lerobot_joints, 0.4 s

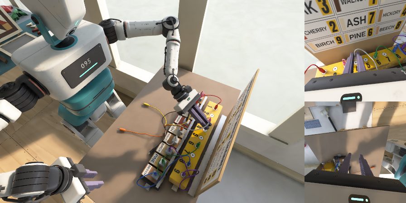R joints 99 76 -90 116 105 -85 -35, 400 -297 171, 7 25 -96, -97 26 0, 33. L joints 92 40 -112 103 19 -49 -88, 659 142 126, 85 -16 -51, -18 -98 0, 12. Torso joints 342. Base. Camera 655 -271 788, -35 49 -80, 84 53 -4
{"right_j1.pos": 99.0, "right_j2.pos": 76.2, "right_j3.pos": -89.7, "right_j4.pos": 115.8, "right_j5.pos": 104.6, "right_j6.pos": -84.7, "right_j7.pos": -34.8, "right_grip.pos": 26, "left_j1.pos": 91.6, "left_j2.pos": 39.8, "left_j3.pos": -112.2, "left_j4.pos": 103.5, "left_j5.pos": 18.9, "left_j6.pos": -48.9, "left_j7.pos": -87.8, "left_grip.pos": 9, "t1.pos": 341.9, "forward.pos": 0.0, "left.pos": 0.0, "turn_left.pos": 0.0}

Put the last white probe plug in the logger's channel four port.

{"right_j1.pos": 99.0, "right_j2.pos": 76.2, "right_j3.pos": -89.7, "right_j4.pos": 115.7, "right_j5.pos": 104.6, "right_j6.pos": -84.7, "right_j7.pos": -34.8, "right_grip.pos": 26, "left_j1.pos": 90.4, "left_j2.pos": 39.8, "left_j3.pos": -112.2, "left_j4.pos": 102.7, "left_j5.pos": 17.5, "left_j6.pos": -48.3, "left_j7.pos": -87.2, "left_grip.pos": 0, "t1.pos": 341.8, "forward.pos": 0.0, "left.pos": 0.0, "turn_left.pos": 0.0}
